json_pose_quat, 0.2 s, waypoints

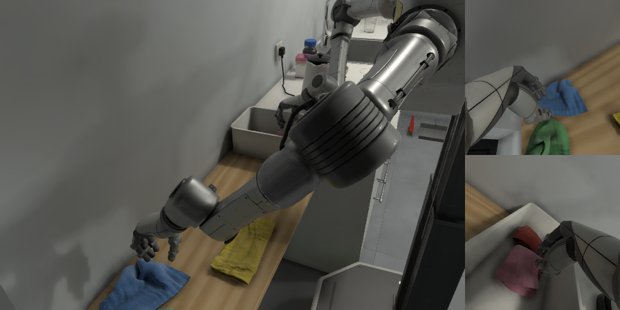R 476 -261 112, 15 -1 -99, 99 -5 15, 8, tips 17 39 133, 25 63 135, 7 65 135, -11 65 131. L 551 550 183, 3 0 -100, -100 -1 -3, 31, tips 15 -27 134, 25 -75 135, 6 -74 135, -11 -75 131. Camera 139 1014 818, 35 -77 -54, -92 -38 -6
{"right": {"position": [0.476, -0.261, 0.112], "rotation": [0.055, 0.723, 0.687, 0.053], "gripper": 0.008, "thumb": [0.017, 0.039, 0.133], "index": [0.025, 0.063, 0.135], "middle": [0.007, 0.065, 0.135], "ring": [-0.011, 0.065, 0.131]}, "left": {"position": [0.551, 0.550, 0.183], "rotation": [0.011, -0.709, 0.705, -0.012], "gripper": 0.031, "thumb": [0.015, -0.027, 0.134], "index": [0.025, -0.075, 0.135], "middle": [0.006, -0.074, 0.135], "ring": [-0.011, -0.075, 0.131]}}

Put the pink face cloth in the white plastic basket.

{"right": {"position": [0.468, -0.263, 0.096], "rotation": [0.066, 0.722, 0.685, 0.067], "gripper": 0.011, "thumb": [0.016, 0.037, 0.134], "index": [0.025, 0.064, 0.135], "middle": [0.007, 0.064, 0.135]}, "left": {"position": [0.550, 0.551, 0.183], "thumb": [0.014, -0.027, 0.134], "middle": [0.006, -0.075, 0.135]}}
